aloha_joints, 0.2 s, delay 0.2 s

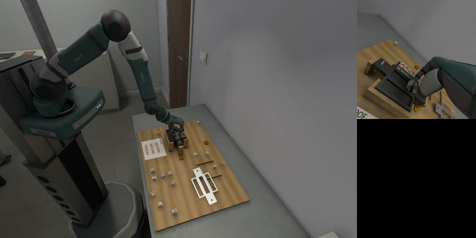R joints -26 50 121 -31 -3, 505 230 119, 6 0 -100, 88 47 5, 6, tips 15 31 124, 16 60 125, 7 44 72. Torso joints 790. Base. Camera 667 -475 773, -17 77 -61, 98 22 1
[-0.450, 0.866, 2.114, -0.540, -0.045, 0.06, 0.015, 0.031, 0.124, 0.016, 0.060, 0.125, 0.007, 0.044, 0.072, 0.790, 0.000, 0.000, 0.000]

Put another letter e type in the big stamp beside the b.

[-0.447, 0.880, 2.108, -0.548, -0.047, 0.03, 0.015, 0.033, 0.123, 0.016, 0.057, 0.125, 0.007, 0.044, 0.072, 0.790, 0.000, 0.000, 0.000]
